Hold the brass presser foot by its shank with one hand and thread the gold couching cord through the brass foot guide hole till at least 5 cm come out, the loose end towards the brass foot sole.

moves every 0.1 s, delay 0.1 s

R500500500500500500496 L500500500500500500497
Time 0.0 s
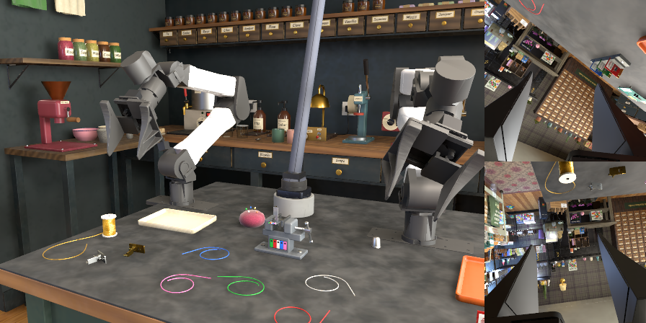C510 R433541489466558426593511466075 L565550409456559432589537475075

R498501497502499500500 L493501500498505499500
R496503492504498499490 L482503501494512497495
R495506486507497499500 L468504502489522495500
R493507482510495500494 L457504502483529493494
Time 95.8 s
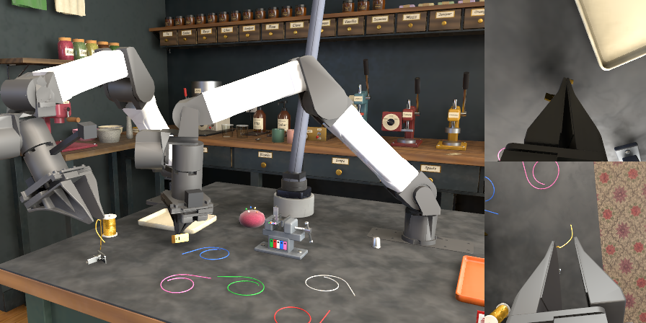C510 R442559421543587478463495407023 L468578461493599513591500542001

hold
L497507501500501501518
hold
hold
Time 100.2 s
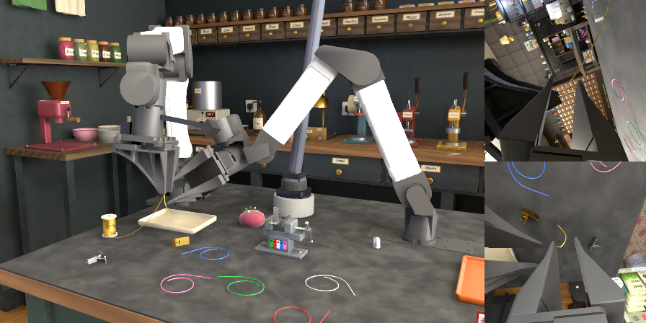C510 R466551442487599489476486404023 L462556452438518423551583478029

hold
hold
hold
hold
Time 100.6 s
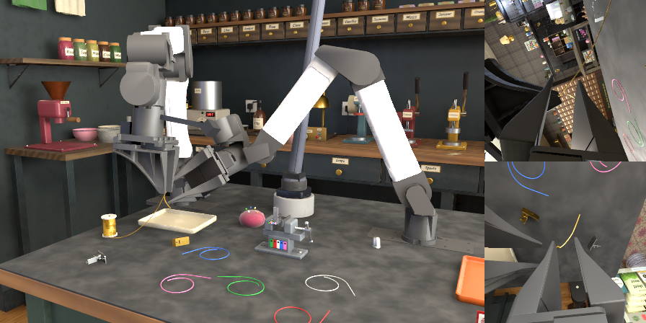C510 R466551442487599489476486404023 L462556452439518423551583478029

hold
hold
hold
hold
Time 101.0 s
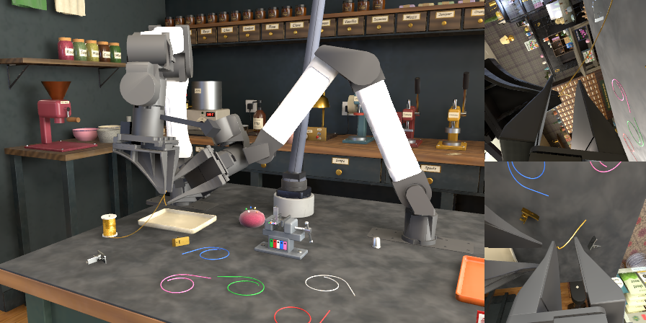C510 R466550442487599489476486404023 L462556452439518423551583478029

hold
hold
hold
hold
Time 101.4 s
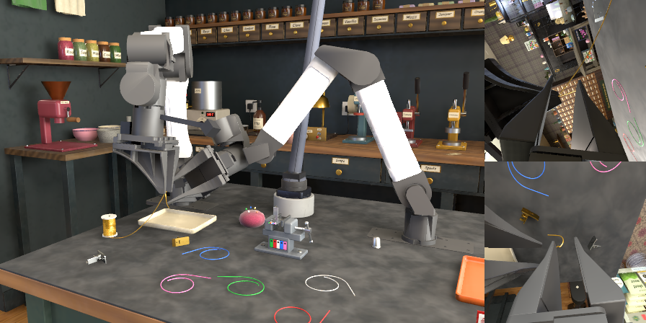C510 R466550442487599489476486404023 L462556452439518423551583478029

hold
hold
L499501496494500494500
L498503493489500488496
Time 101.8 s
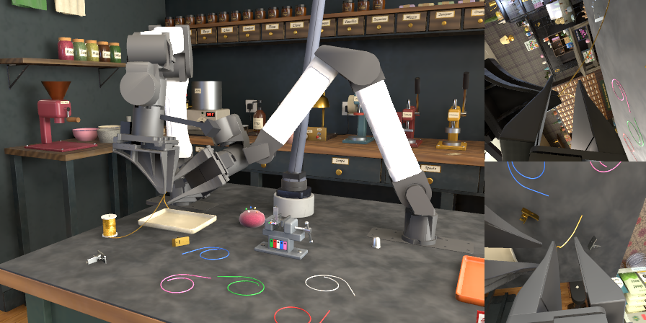C510 R466550442487599489476486404023 L462556452439518423552583478029

L497504490485501483500
L496506488484501481496
L495506487486501484500
L493507487
